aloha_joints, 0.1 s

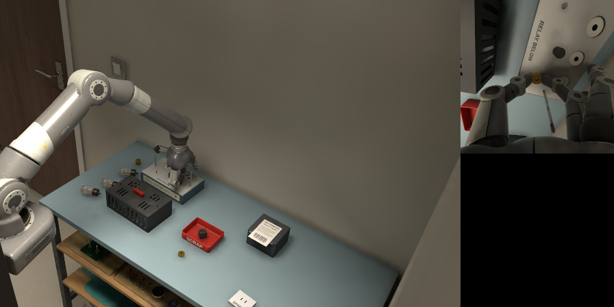R joints 9 56 -19 78 11 53 -53, 688 -236 77, 7 0 -100, 100 3 7, 16, tips 0 -22 175, 30 101 174, 0 18 177, -30 108 170. Torso joints 873. Base. Camera -629 -861 1272, 77 25 -58, 37 -93 9
[0.160, 0.980, -0.337, 1.370, 0.188, 0.931, -0.927, 0.11, 0.000, -0.022, 0.175, 0.030, 0.101, 0.174, 0.000, 0.018, 0.177, -0.030, 0.108, 0.170, 0.873, 0.000, 0.000, 0.000]

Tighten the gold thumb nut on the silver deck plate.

[0.073, 1.006, -0.456, 1.373, 0.283, 0.945, -0.536, 0.01, 0.000, -0.012, 0.172, 0.030, 0.096, 0.176, 0.000, 0.003, 0.171, -0.030, 0.104, 0.173, 0.873, 0.000, 0.000, 0.000]
